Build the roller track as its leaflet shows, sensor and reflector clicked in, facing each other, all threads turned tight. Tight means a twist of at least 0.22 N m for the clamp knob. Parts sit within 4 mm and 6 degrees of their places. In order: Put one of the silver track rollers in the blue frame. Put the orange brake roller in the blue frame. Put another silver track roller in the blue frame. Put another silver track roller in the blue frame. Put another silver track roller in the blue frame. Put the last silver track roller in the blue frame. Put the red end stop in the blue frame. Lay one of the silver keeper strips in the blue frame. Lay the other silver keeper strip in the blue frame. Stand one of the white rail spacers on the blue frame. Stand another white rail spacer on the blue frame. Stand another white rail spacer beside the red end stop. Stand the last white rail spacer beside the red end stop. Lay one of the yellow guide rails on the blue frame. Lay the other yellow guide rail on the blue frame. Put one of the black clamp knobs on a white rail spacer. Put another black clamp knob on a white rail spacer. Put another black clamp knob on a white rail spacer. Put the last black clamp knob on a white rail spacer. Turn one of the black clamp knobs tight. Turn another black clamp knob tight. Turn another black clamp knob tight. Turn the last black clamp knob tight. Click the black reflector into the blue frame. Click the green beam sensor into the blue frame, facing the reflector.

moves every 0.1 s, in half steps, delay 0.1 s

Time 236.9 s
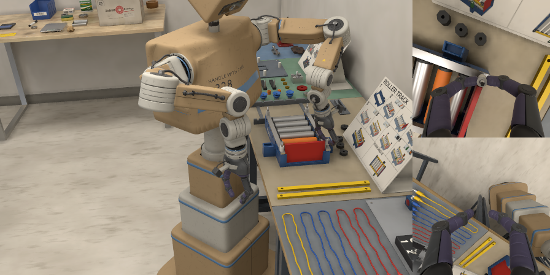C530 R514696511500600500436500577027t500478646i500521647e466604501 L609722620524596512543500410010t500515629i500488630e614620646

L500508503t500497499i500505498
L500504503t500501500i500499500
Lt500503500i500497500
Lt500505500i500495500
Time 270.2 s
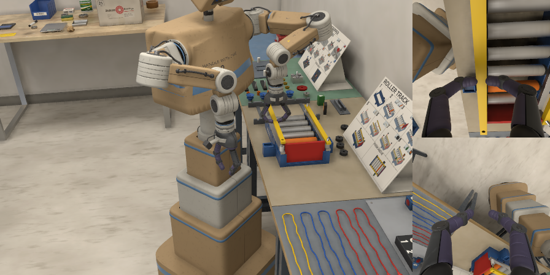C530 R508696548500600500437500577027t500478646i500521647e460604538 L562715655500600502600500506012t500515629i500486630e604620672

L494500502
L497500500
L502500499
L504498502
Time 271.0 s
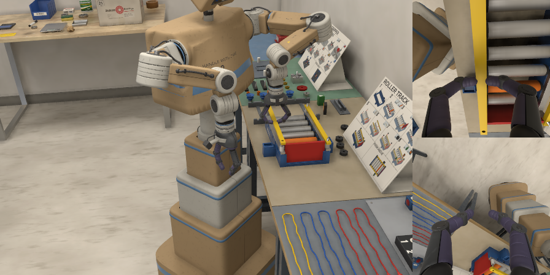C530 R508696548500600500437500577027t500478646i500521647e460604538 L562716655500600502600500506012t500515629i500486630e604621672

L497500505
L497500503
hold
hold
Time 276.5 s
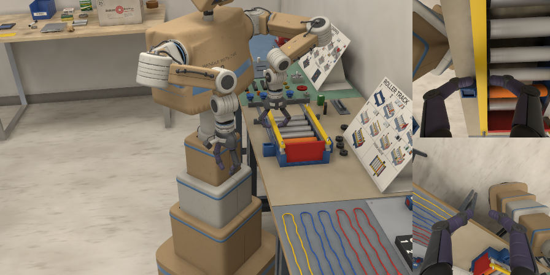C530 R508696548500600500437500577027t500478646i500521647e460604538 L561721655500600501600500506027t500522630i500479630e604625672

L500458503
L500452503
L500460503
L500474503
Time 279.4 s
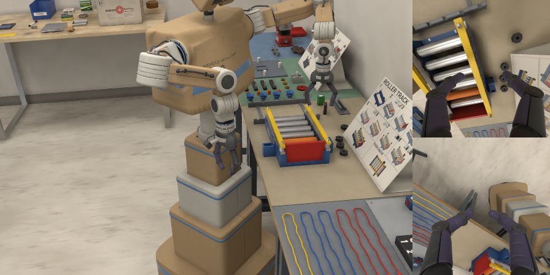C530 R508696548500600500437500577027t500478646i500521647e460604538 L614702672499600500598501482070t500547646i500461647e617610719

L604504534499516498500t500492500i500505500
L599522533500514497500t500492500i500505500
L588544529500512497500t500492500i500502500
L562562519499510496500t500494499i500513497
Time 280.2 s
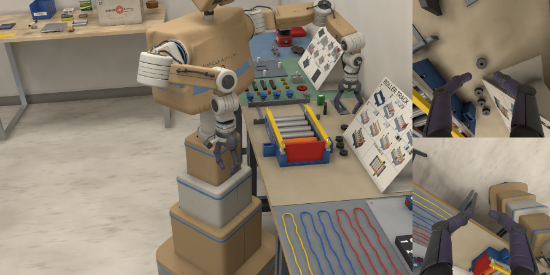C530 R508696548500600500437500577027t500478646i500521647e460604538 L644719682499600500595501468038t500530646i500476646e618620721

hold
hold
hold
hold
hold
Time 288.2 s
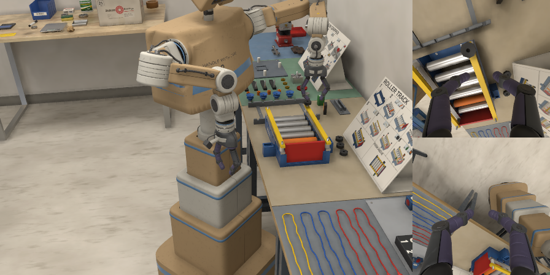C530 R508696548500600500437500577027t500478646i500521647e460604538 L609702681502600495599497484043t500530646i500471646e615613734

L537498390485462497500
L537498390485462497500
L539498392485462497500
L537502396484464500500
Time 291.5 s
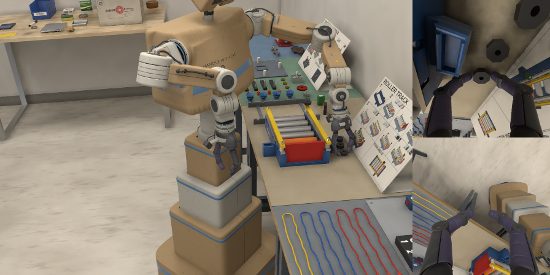C530 R508696548500600500437500577027t500478646i500521647e460604538 L628738630512597476590500544033t500525646i500475646e613638692

L498498504t500496500i500505500
Lt500499500i500501500
Lt500493498i500511497
Lt500486495i500522492
L500494503t500481492i500528487
L500476503
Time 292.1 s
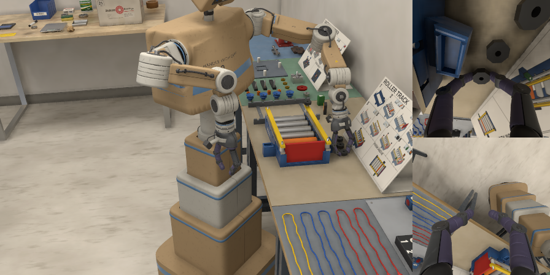C530 R508696548500600500437500577027t500478646i500521647e460604538 L628738630512596476590500544026t500522646i500479646e613639692

L498452501t500480492i500528487
L498418501i500528488e509444508
L496390501
L487392506
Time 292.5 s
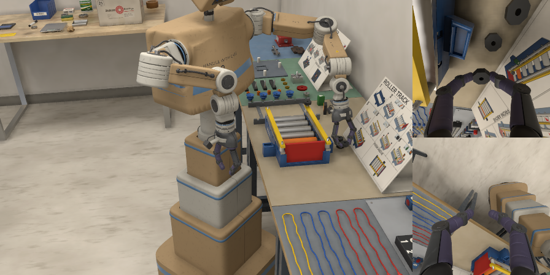C530 R508696548500600500437500577027t500478646i500521647e460604538 L628724630512596476590500544025t500521645i500480646e615632694

L472408507
L443440510
L418472504
L423490475
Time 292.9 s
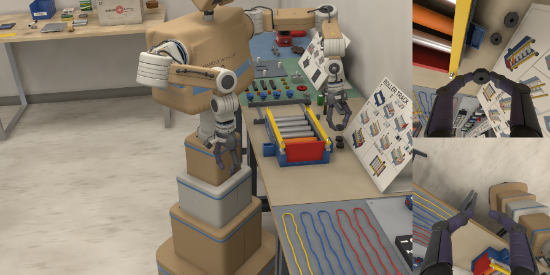C530 R508696548500600500437500577027t500478646i500521647e460604538 L620709632512596476590500544025t500521645i500480646e616620698

L440496445
L463498445
L478498464
L490496485e491498479
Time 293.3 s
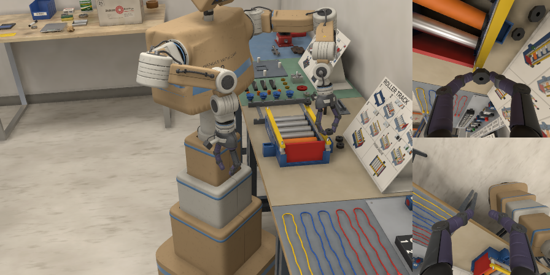C530 R508696547500600500437500577027t500478646i500521647e460604539 L609708621512597477590500544025t500521645i500480646e613621687

L496496498e495492491
Le500500500
hold
hold
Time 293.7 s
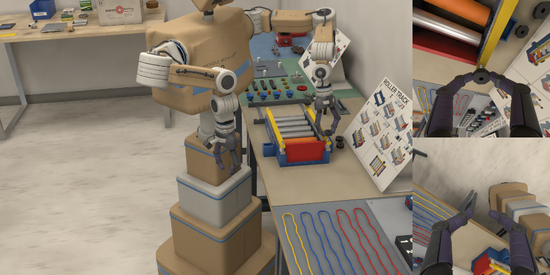C530 R508696548500600500437500577027t500478646i500521647e460604538 L608708620512596476590500544025t500521645i500480646e611620685

hold
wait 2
L500504503497500500500
L500510503
L500512503
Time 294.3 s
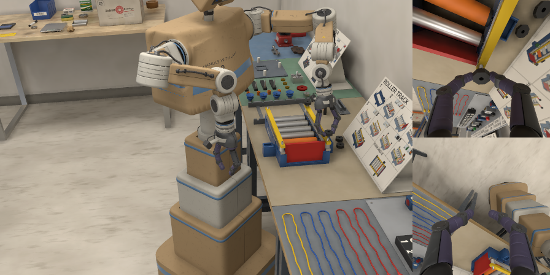C530 R508696548500600500437500577027t500478646i500521647e460604538 L608709620512596476590500544025t500521645i500480646e612621686

L500510503
L498508504
L498508504
hold
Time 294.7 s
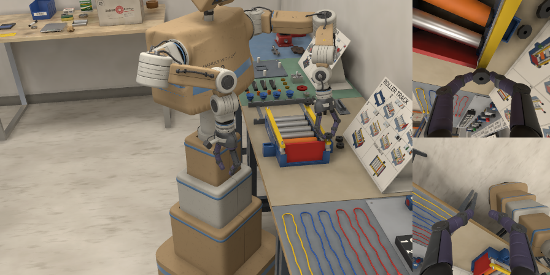C530 R508696548500600500437500577027t500478646i500521647e460604538 L608711620512596475590500544025t500521645i500480646e612623686

L500500503
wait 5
L500498503t500490497i500515495
L500500503t500501500i500501500
Lt500502500i500498500
Lt500504500i500496500
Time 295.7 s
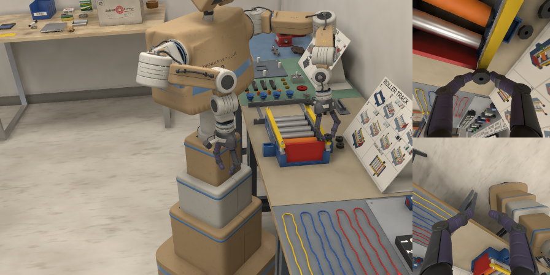C530 R508696548500600500437500577027t500478646i500521647e460604538 L608712620512596475590500544028t500523646i500478646e612623685

Lt500505500i500494500
Lt500505500i500494500
Lt500503500i500497500
hold
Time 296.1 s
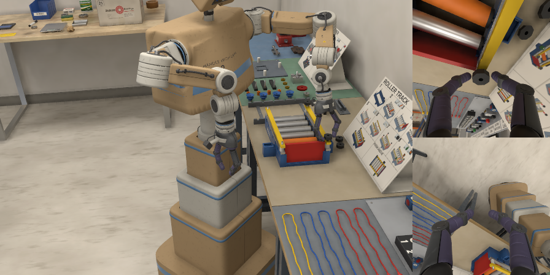C530 R508696548500600500437500577027t500478646i500521647e460604538 L608713620512596475590500544039t500528646i500472647e612623685

hold
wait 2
L500476503
L501456504500504500500t500501500i500499500
L507450515504516499500
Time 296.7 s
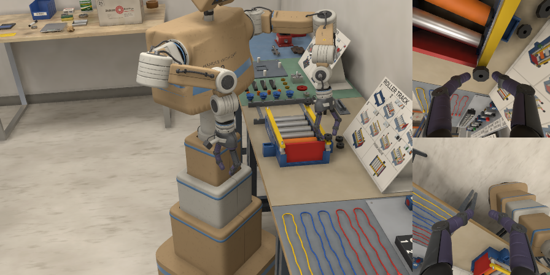C530 R508696548500600500437500577027t500478646i500521647e460604538 L608709620512596475590500544040t500529646i500472647e612622686

L517450525510530497500
L533468540518554493500i500499500e500462513
L547488555523574494500e500468513
L553496563525586496500e500476513
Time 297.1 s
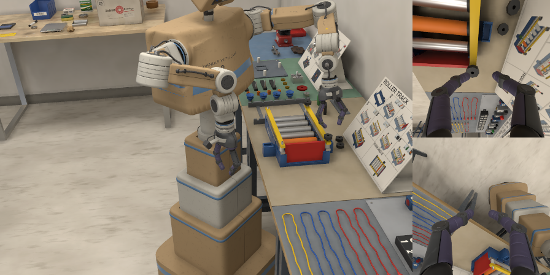C530 R508696548500600500437500577027t500478646i500521647e460604538 L614702627508598482599494512042t500529646i500471647e613614689

L556500566524590498500e499482508
L552516561521586501500e497494497
L541536551517572502500
L529560536511550501500
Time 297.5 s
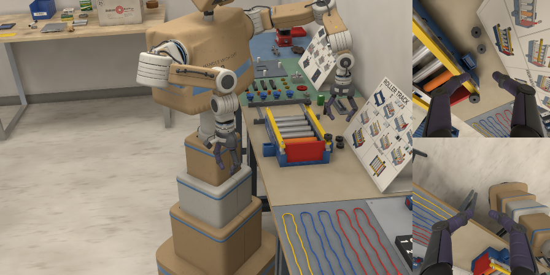C530 R508696548500600500437500577027t500478646i500521647e460604539 L625705640501600495586497450042t500530646i500471647e613610692

L515576522506530501500e502558483
L504566512503514500500e499556483
L501538504e500534487
L498516501
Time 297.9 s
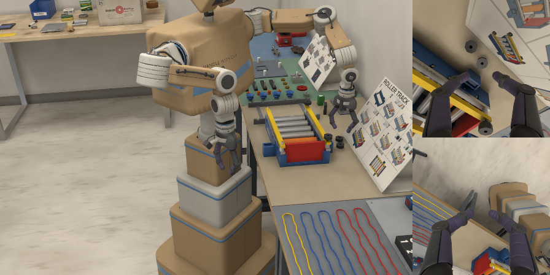C530 R508696548500600500437500577027t500478646i500521647e459605539 L629719644499600500575501433042t500530646i500471647e613620689

hold
hold
hold
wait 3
L498510504
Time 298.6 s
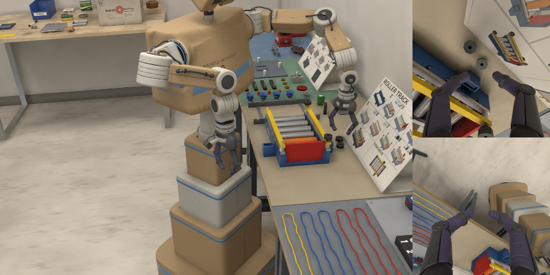C530 R508696548500600500437500577027t500478646i500521647e460604538 L628720644499600500575500434042t500530646i500471647e613621689

L500528503
L500548500
L498560501
L498554501e490550485
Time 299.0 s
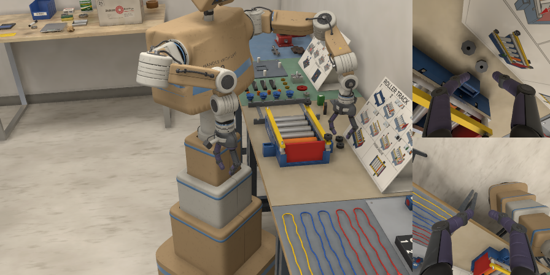C530 R508696548500600500437500577027t500478646i500521647e460604538 L629727644499600500575501434042t500530646i500471647e612626687

L500540503t500496500i500505500e491540492
L498528504e492526493
L497516503t500496500i500505500e494518492
L497506503t500496500i500505500
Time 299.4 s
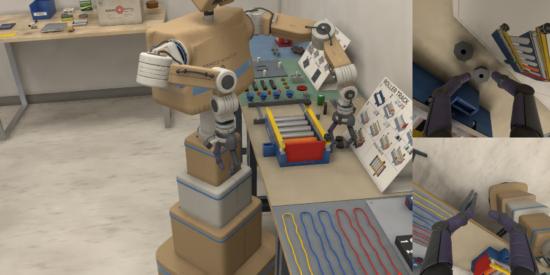C530 R508696548500600500437500577027t500478646i500521647e460604538 L629737644499600500575501434036t500527646i500474647e611634685

Lt500496500i500505500
Lt500499500i500501500
Lt500494499i500510497
L500498503t500487496i500521492
Lt500481492i500529487
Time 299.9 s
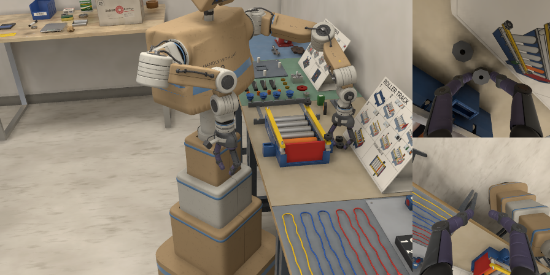C530 R508696548500600500437500577027t500478646i500521647e460604538 L629738644499600500575500434031t500524646i500477647e611635685

L498494504i500527488
L498478504t500483494i500524491
L498458501t500490497i500516495
L498428501t500492498i500513496
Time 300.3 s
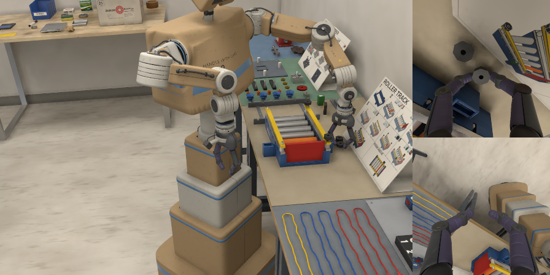C530 R508696548500600500437500577027t500478646i500521647e460604538 L629736644499600500575500434027t500522645i500478646e611634686

L494402502i500513496
L483390498t500490497i500515495
L470390491t500488496i500517494
L447406481t500486495i500520493
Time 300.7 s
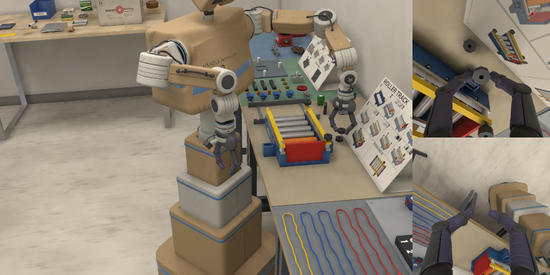C530 R508696548500600500437500577027t500478646i500521647e460604538 L627717643500600499575499434028t500523646i500478646e614621690

L423424472t500484494i500523491
L404450464t500482494i500526490
L396474460t500481493i500528488e471474449
L393488460e465476441
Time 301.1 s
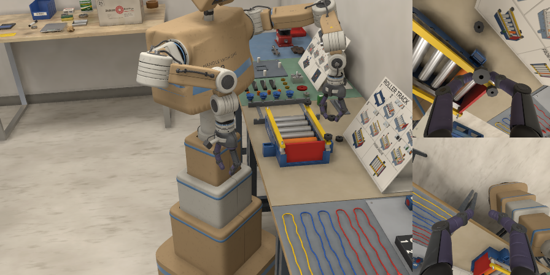C530 R508696548500600500437500577027t500478646i500521647e460604538 L612701637500600499575499434027t500522645i500479646e612612688

L391494460
L396498460500500500500
L395498462t500484494i500524490
L393498460t500490497i500516495e444496434
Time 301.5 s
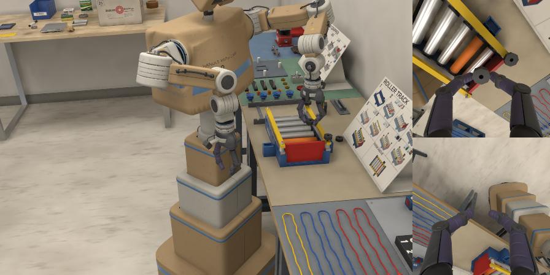C530 R508696548500600500437500577027t500478646i500521647e460604538 L589700627501600500575500434026t500522645i500479646e604609675

L400502462t500492498i500513497e440492438
L419516470e449506449
L441530481i500513496
L470532491
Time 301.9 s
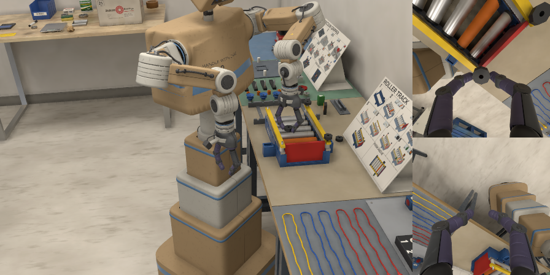C530 R508696548500600500437500577027t500478646i500521647e460604539 L568702619501600500575500434028t500523646i500478647e591609661

L489528499
hold
L498502504
hold
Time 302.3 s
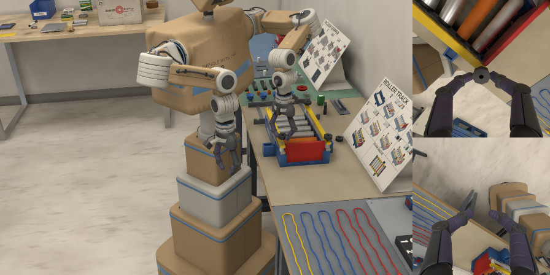C530 R508696548500600500437500577027t500478646i500521647e460604539 L564708617500600500575500434028t500523646i500478647e589613658

hold
L501498504
hold
hold
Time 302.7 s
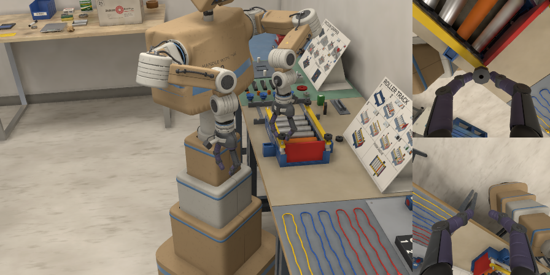C530 R508696548500600500437500577027t500478646i500521647e460604539 L563708617500600500575500434028t500523646i500478647e589613658

hold
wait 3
L498502501
L497508500
L498512501
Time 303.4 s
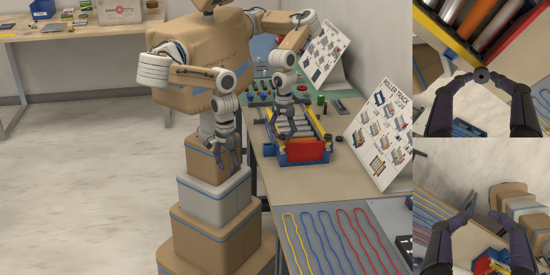C530 R508696548500600500437500577027t500478646i500521647e460604539 L563709617500600500575500434028t500523646i500478647e589614658

L500512503
L500510503
L500508503
hold
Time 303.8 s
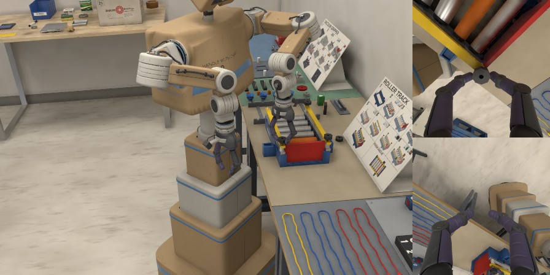C530 R508696548500600500437500577027t500478646i500521647e460604539 L563712616500600500575500434028t500523646i500478647e588616657

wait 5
L500500503t500495498i500507498
Lt500499500i500501500
Lt500502500i500498500
Lt500504500i500496500
Lt500505500i500496500
Lt500503500
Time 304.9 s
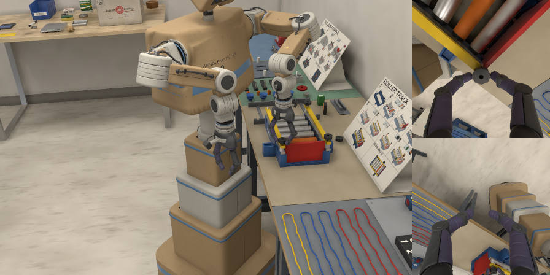C530 R508696548500600500437500577027t500478646i500521647e460604539 L563713616500600500575500434034t500526646i500475647e588617657

Li500497500
hold
Li500499500
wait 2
L498476504
L503456507t500502500i500498500
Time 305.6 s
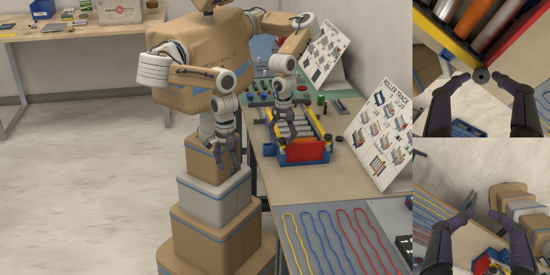C530 R508696548500600500437500577027t500478646i500521647e460604539 L563712617500600500575500434039t500528646i500472647e588617657

L525446518500504500500
L549452532500510500500i500499500
L577468548500514500500
L595490560501516502500
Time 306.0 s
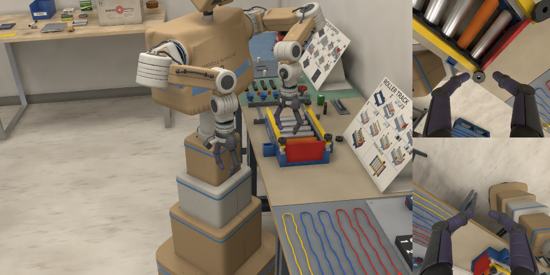C530 R508696548500600500437500577027t500478646i500521647e460604539 L571702621500600499571499430043t500530646i500471647e593609663

L604498565501516502500
L608498567500518500500e550488578
L604498565500518500500e539486574
L604498565502518499500
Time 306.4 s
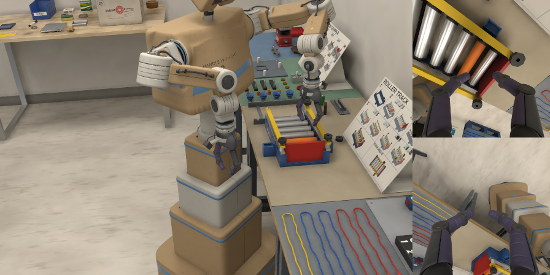C530 R508696548500600500437500578027t500478646i500521647e460604539 L594702635500600499561500421043t500530646i500471647e606606680

L605498567502518499500
L608500567499518498500
L601516562499516498500e523524554
L595536560502516499500e521546539
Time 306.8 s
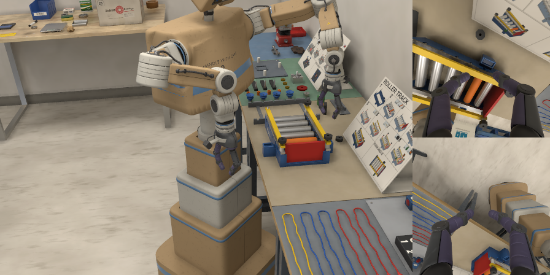C530 R508696548500600500437500577027t500478646i500521647e460604538 L618702649500600499550500414043t500530646i500471647e613606696

L566562544502512499500e515560516
L539576525500506497500
L517564512500504497500
L503540503
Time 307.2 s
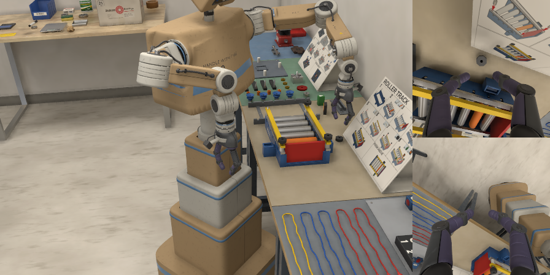C530 R508696548500600500437500577027t500478646i500521647e460604539 L631717657499600500544501410043t500530646i500471647e616617702

L496518501499500498500
L496504501
hold
hold
hold
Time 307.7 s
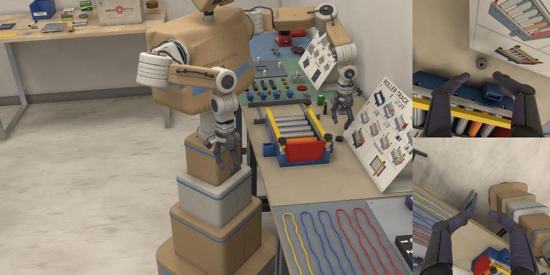C530 R508696548500600500437500577027t500478646i500521647e460604539 L631720657500600500543500410043t500530646i500471647e617620701

hold
hold
hold
hold
L497498500
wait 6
L498510504
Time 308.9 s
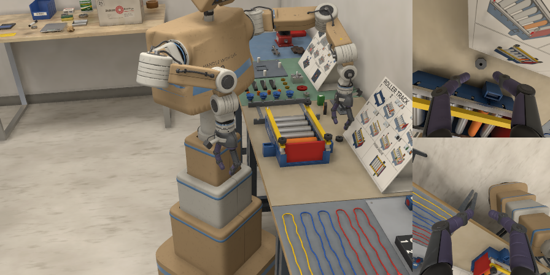C530 R508696548500600500437500577027t500478646i500521647e460604539 L631721657500600500543500410043t500530646i500471647e617620701

L498526504
L500548503
L500562503
L497554503
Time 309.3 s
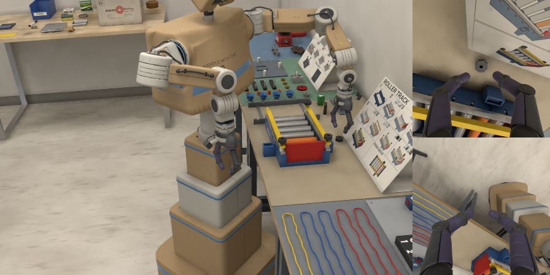C530 R508696548500600500437500577027t500478646i500521647e460604539 L631727657500600500544500410043t500530646i500471647e616625699

L497538503t500495500i500506500
L498524501
L498514501t500495500i500506500
L500506503t500495500i500506500
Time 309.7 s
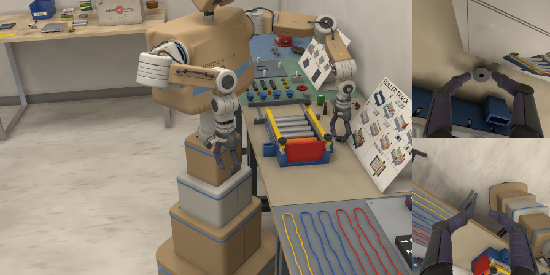C530 R508696548500600500437500577027t500478646i500521647e460604539 L631737657499600500543500410035t500526646i500474647e616631697

Lt500495500i500506500
Lt500495500i500502500
Lt500494498i500511496
Lt500487495i500521491
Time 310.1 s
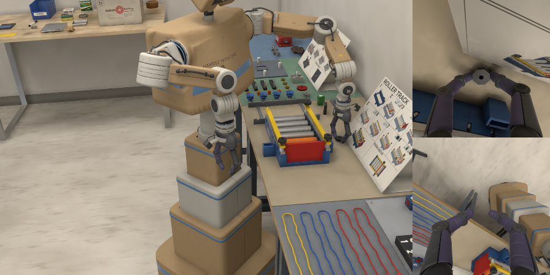C530 R508696548500600500437500577027t500478646i500521647e460604539 L631738657500600500543500410028t500522647i500478647e616632697

Lt500481492i500530486
L498494501i500528487
L497480503t500481492i500528488
L497458503
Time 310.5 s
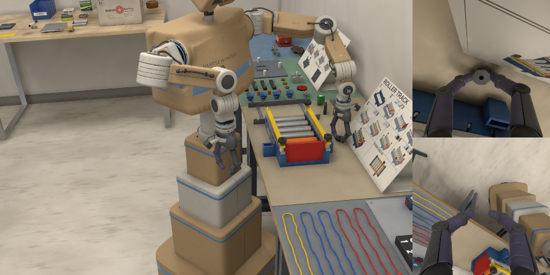C530 R508696548500600500437500577027t500478646i500521647e460604539 L631737657500600500543500410025t500521646i500480646e616632697

L496426501
L492402499
L476394502500498500500
L456396500501496502500
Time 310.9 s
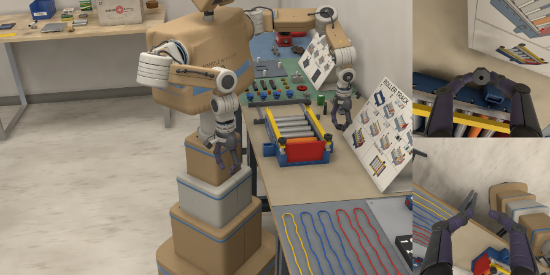C530 R508696548500600500437500577027t500478646i500521647e460604539 L630721657500600499544499410025t500521645i500480646e617623701

L429414495501494502500
L408438494501494502500
L394462493501492502500
L386482492501492502500
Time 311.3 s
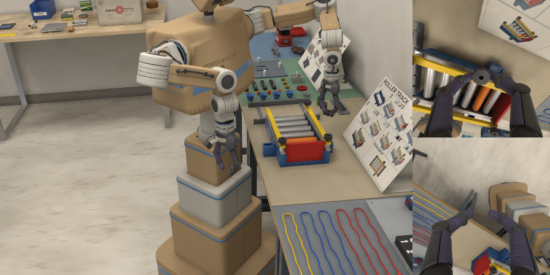C530 R508696548500600500437500577027t500478646i500521647e460604539 L614704656501600499547498412025t500521645i500480646e616612705

L381494493501492502500
L383498494503490503500
L384498493503490503500e475488428
L383498492501492502500e468478418
